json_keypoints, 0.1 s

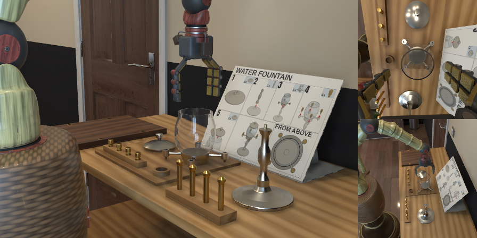R 534 294 200, 0 0 -100, 89 46 0, 132. Camera 158 -968 446, 24 94 -23, 97 -25 0
{"arm": {"points": [533.9, 294.3, 320.4, 466.7, 259.4, 200.2, 601.8, 329.0, 200.5]}}

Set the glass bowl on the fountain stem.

{"arm": {"points": [533.1, 292.4, 310.8, 466.5, 258.5, 189.9, 601.8, 327.9, 191.6]}}
